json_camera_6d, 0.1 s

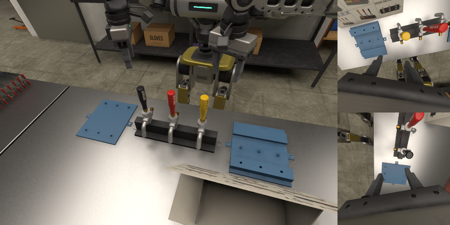R -131 -180 624, 8 68 73, 6 72 -69, 60. L 170 -117 555, 7 68 73, -73 -46 50, 60. Base. Camera 1498, -8 -68 -73
{"right": {"position": [-0.131, -0.180, 0.624], "rotation": [0.995, -0.097, -0.014, 0.061, 0.724, -0.687], "gripper": 0.060}, "left": {"position": [0.170, -0.117, 0.555], "rotation": [-0.676, 0.570, -0.468, -0.734, -0.459, 0.501], "gripper": 0.060}, "base": [0.000, 0.000, 0.000]}

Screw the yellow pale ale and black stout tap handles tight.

{"right": {"position": [-0.146, -0.189, 0.641], "rotation": [0.980, -0.185, 0.070, 0.182, 0.707, -0.683], "gripper": 0.060}, "left": {"position": [0.190, -0.125, 0.558], "rotation": [-0.574, 0.630, -0.524, -0.815, -0.377, 0.440], "gripper": 0.060}, "base": [0.000, 0.000, 0.000]}
